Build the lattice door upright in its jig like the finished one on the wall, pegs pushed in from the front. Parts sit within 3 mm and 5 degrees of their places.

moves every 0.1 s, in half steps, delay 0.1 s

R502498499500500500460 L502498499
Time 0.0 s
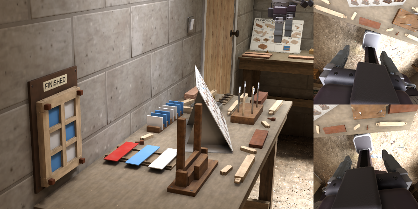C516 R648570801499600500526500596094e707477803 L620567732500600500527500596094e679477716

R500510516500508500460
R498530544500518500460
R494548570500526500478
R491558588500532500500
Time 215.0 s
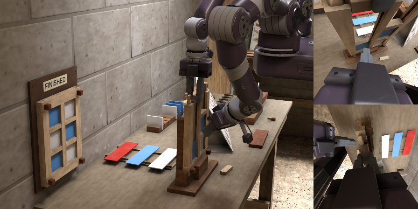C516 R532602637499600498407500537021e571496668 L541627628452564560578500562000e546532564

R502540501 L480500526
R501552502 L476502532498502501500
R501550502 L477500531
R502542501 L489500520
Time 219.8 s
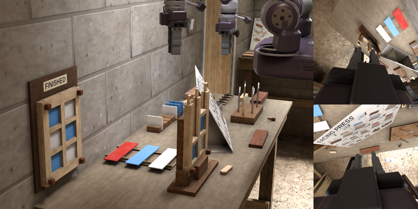C516 R573584754499600499537501593034e597465735 L513563634500600498480502598027e564459627

L456502618504532501500
L460514617502530501500
L462528618502528501500
L470548616502528501500
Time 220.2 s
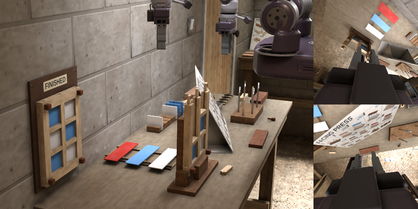C516 R573584755500600500537500593034e597465735 L503564658501600499501501600027e555465639

L480564607502524501500
L489582596502520501500
L498598584502518501500
L506610573502516501500
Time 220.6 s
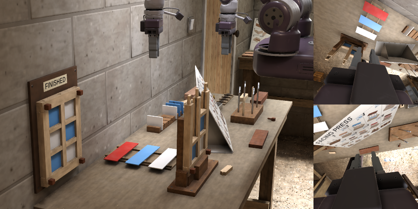C516 R573584755500600500537500593034e597465735 L498577681501600498518502598027e545477653

L510612566503516503500
L515616560502514501500
L514618558502514501500
L513616556502512501500
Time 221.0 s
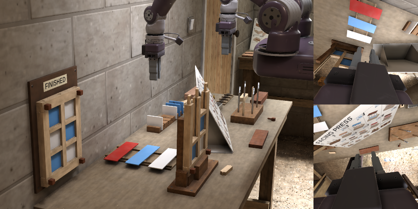C516 R573584755500600500537500593034e598465735 L500601695501600498529502596027e539495666

L513610555502512501500
L513598548502510501500
L511580540505508503500
L508546523505506503500
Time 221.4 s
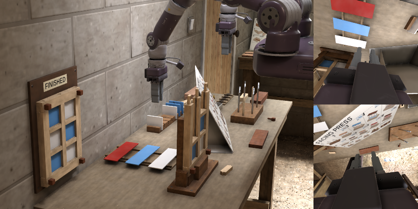C516 R573584755500600500537500593034e598465735 L502624707501600498536502593027e536516676

L504514507
hold
L502498499500500500500
hold
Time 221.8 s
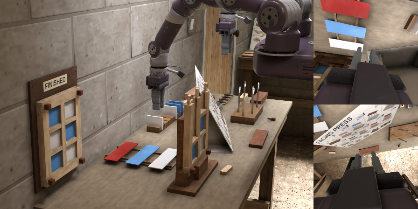C516 R573584755500600500537500593034e598465735 L503630710500600500539500592027e537522678

hold
hold
hold
R502498493
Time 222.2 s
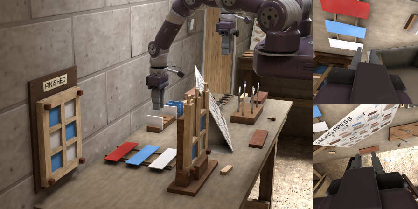C516 R573584755500600500537500593034e598465735 L503630710500600499539501592027e537522678

R500498492 L501498496
hold
L501498496
hold
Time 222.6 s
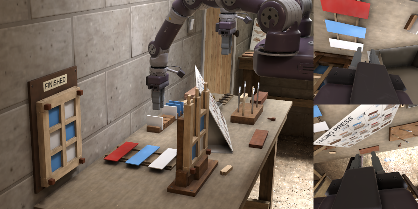C516 R572584754500600500537500593034e597465735 L502630710500600499539501592027e537522678

hold
B501498500
B504490500
B509478500
B515466500
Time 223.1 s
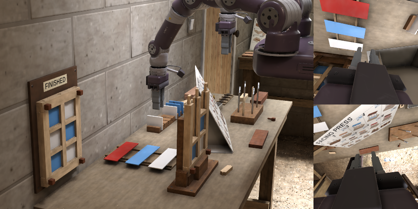C516 R572583756500600501537499593034e597465737 L502630711500600500539500592027e537522679

B519456500
B522448500
B524444500
B524443500
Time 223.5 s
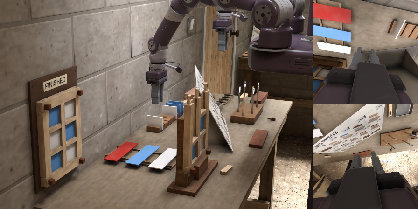C516 R572584779500600500537500593034e597465756 L502630734500600499539501592027e536522699

B523445500
B521450500
B518458499
B513469499
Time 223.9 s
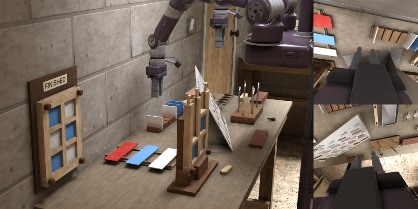C516 R572584804500600500537500593034e597464781 L502630759500600499539501592027e536522724

B508481500
hold
hold
hold
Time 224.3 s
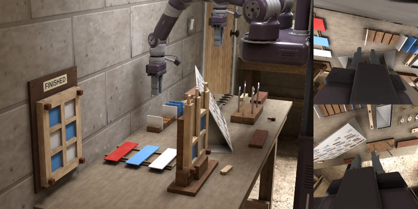C516 R572584811500600500537500593034e597464791 L501630767500600499539501592027e536521734

hold
hold
hold
hold
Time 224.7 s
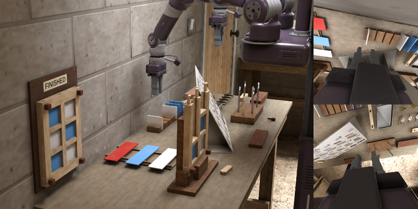C516 R571584810500600500537500593034e596465791 L501630766500600499539501592027e536522734

hold
hold
L501524496
L501552498
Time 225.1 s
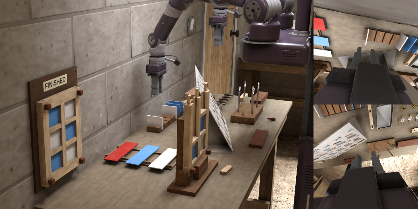C516 R572584810500600500537500593034e596464791 L501631766500600500539500592027e536522734

L501566498
L499564498502498501500
L499556496
L501540496
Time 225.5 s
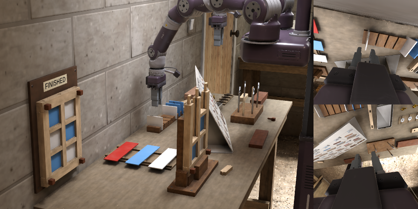C516 R571584811500600500537500593034e596465791 L501645766500600500538500592027e535534734

L503522497
hold
hold
hold
L501516502
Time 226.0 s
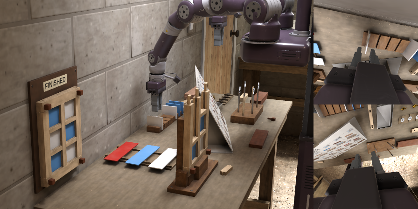C516 R572584811500600500537500593034e596465791 L501649766500600500538500592027e535539734

L502532506
L503534503
L502526499
L501524498
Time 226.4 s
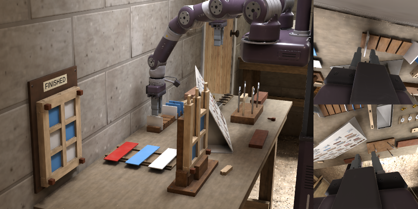C516 R571584811500600500537500593034e596465791 L501654767500600500538500592027e536546734

L501524498
L501514498
hold
hold
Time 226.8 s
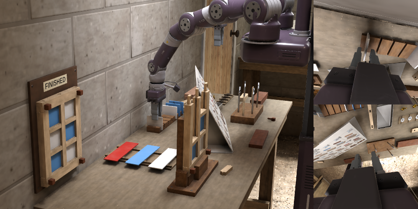C516 R572584811500600500537500593034e596465791 L501659767500600500538500592027e537552733

L501498498500500500473
L501498498
hold
hold
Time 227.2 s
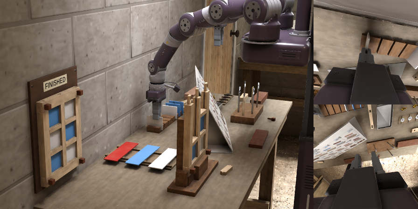C516 R572584811500600500537500593034e596465791 L501659767500600500538500592004e537552733

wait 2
L501478498
L501456498
L502436493
L503426482499498498500
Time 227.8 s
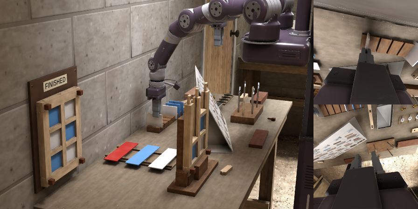C516 R571584811500600500537500593034e596465791 L501655767499600500538500592004e536546734

L507412457499492498500
L511404426499488498500
L514402407499486498500
L515404398498482499500
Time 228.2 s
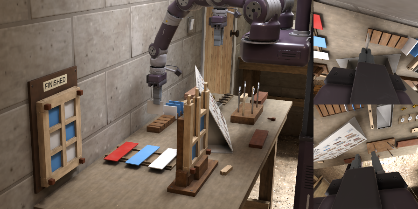C516 R571584811500600500537500593034e596465791 L502638759499600501534499594004e534524731

L514408394498480499500
L515412396498478499500
L517414396498476499500
L518416393498476499500
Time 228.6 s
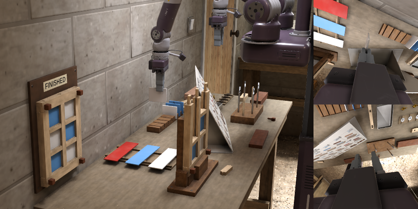C516 R572584810500600500537500593034e596465791 L505618738499600501520499598004e534500718

L520416393498474499500
L522418392498472499500
L527422395498470499500
L531424396499468498500
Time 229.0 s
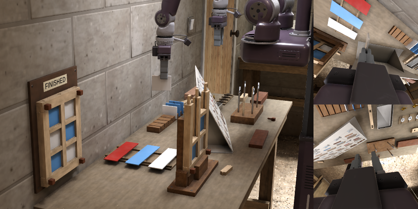C516 R571584810500600500537500593034e596465791 L509601715499600501502499600004e539482702

L536426397499466498500
L542430397498464499500
L549434399498462499500
L558440401498462499500
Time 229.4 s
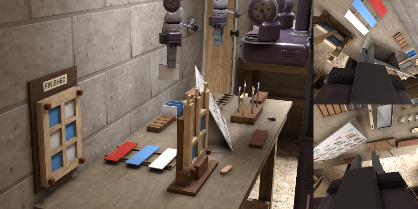C516 R571584810500600500537500593034e596465791 L516585694499600501477498597004e551468687

L566446401498458499500
L571454404497454497500
L569466404497450497500
L566478401498446499500
